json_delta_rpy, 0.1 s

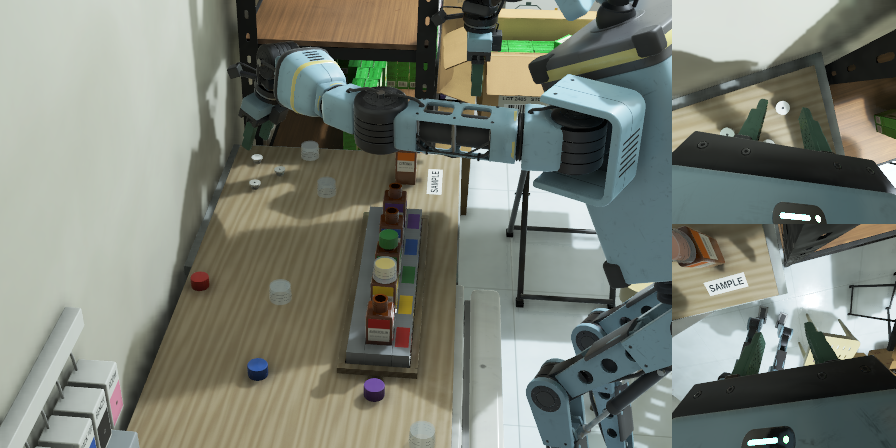R 398 -4 180, -1 0 -100, 50 -86 0, 56. L 747 293 72, 34 1 -94, 0 -100 -1, 45. Base. Camera -514 1706 1102, 50 -67 -55, -80 -59 -1

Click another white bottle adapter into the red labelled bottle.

{"left": {"position": {"x": -0.8, "y": -0.8, "z": -7.6}}}
